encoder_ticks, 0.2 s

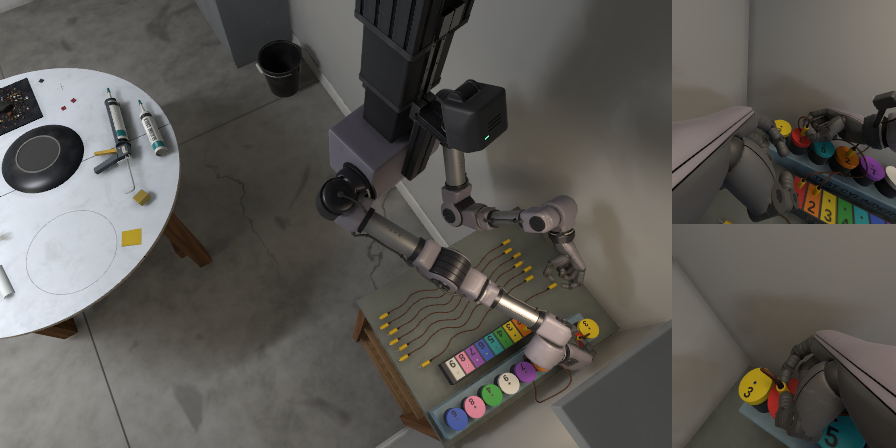R joints 73 -19 16 31 -50 21, 744 97 130, -15 74 -65, 98 6 -16, 0, tips 13 36 108, 22 57 110, 5 44 67, -12 41 60, -28 39 53. L joints 30 -13 115 4 -97 48, 592 136 205, 24 -67 -70, -89 -44 12, 9, tips 16 -29 108, 22 -63 110, 5 -44 74, -11 -40 66, -27 -38 59. Torso joints 513. Base. Camera 399 -529 1367, -29 25 -92, 66 75 -1
2879,1837,2234,2403,1474,2292,0,13,36,108,22,57,110,5,44,67,-12,41,60,-28,39,53,2394,1901,3359,2089,941,2593,9,16,-29,108,22,-63,110,5,-44,74,-11,-40,66,-27,-38,59,513,0,0,2048

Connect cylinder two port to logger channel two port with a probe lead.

2860,1845,2289,2392,1439,2305,10,16,28,109,23,65,110,5,43,73,-12,40,66,-26,37,59,2394,1900,3359,2088,942,2593,9,16,-30,108,22,-63,110,5,-44,74,-11,-40,66,-27,-38,59,514,0,0,2048
